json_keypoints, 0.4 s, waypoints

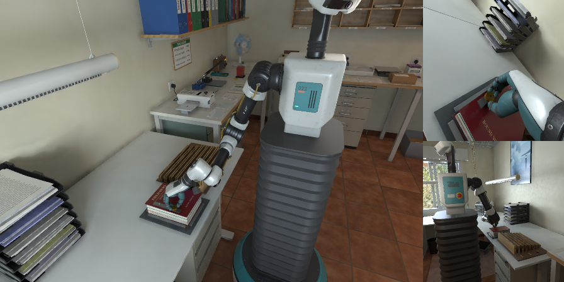R 343 -459 93, 6 -11 -99, 51 -85 12, 13, tips 11 32 123, 25 62 125, 6 58 123, -10 43 56, -22 42 51. Base. Camera 940 26 864, -77 -37 -51, -42 91 -4
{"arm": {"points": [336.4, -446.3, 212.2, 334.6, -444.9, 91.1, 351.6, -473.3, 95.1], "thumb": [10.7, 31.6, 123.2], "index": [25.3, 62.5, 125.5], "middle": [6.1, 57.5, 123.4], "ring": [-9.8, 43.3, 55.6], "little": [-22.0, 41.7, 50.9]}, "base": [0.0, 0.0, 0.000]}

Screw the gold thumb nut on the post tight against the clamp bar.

{"arm": {"points": [340.5, -443.8, 212.7, 342.0, -448.0, 92.4, 350.5, -466.2, 94.8], "thumb": [26.7, 58.6, 112.2], "index": [20.3, 44.5, 118.5], "middle": [6.1, 52.8, 121.6], "ring": [-9.9, 43.6, 55.4], "little": [-21.6, 41.7, 50.9]}}
